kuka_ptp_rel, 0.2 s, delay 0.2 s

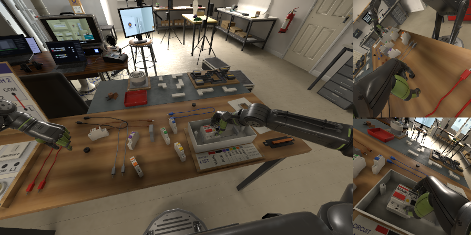R joints 64 74 -78 120 55 -47 58, 450 -256 77, -1 25 -97, 100 5 1, 26, tips 14 17 124, 15 70 125, 6 45 63, -10 43 56, -22 41 51. L joints 58 57 -48 57 103 -104 -105, 454 429 77, 0 1 -100, 25 97 1, 28, tips 15 -17 124, 15 -77 125, 6 -44 74, -10 -40 66, -21 -39 60. Torso joints 443. Camera 98 -13 563, 68 -11 -72, -16 -99 0

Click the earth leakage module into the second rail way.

R: PTP_REL {A1 1.08, A2 0.55, A3 1.25, A4 1.63, A5 0.67, A6 -2.54, A7 1.51}
R: GRIP(10.4)
L: PTP_REL {A1 -0.20, A2 0.27, A3 0.10, A4 0.40, A5 0.17, A6 0.09, A7 0.08}
L: GRIP(28.7)
